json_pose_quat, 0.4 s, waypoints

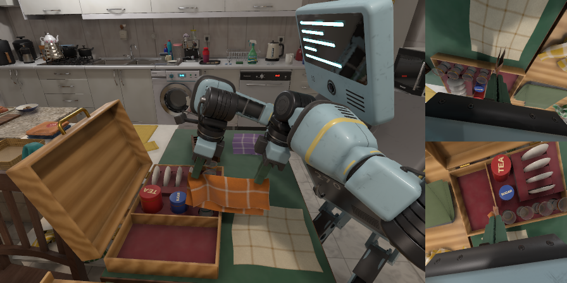R 525 -189 1009, 25 -19 -95, -60 -80 0, 2. L 394 -79 1008, 24 -19 -95, 61 79 -1, 2. Base. Camera 759 298 1386, -45 -76 -46, -86 51 -1
{"right": {"position": [0.525, -0.189, 1.009], "rotation": [0.050, 0.936, -0.314, 0.150], "gripper": 0.002}, "left": {"position": [0.394, -0.079, 1.008], "rotation": [0.145, 0.318, 0.935, -0.052], "gripper": 0.002}, "base": [0.000, 0.000, 0.000]}

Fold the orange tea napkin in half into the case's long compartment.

{"right": {"position": [0.526, -0.190, 1.008], "rotation": [0.049, 0.936, -0.314, 0.149], "gripper": 0.000}, "left": {"position": [0.395, -0.080, 1.007], "rotation": [0.144, 0.318, 0.936, -0.051], "gripper": 0.000}, "base": [0.006, -0.006, -0.054]}
